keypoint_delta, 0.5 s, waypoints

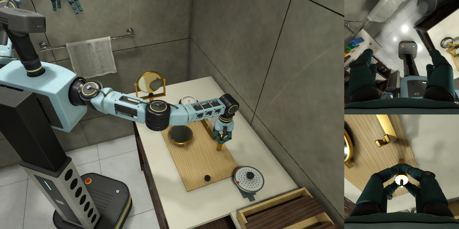R 225 890 741, 0 100 0, 100 0 -9, 0, tips 19 -3 130, 19 6 131, -19 4 131, -19 -5 131. L -542 472 1264, 0 100 0, 94 0 -33, 112, tips 19 66 131, 19 -66 131, -19 -66 131, -19 66 131. Base. Camera 986, -1 70 71, 100 1 0

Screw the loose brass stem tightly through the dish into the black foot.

R469459532495501498504501503t499526483i500463471m500463469r500537469 L500500500500500500500500500 B500500500
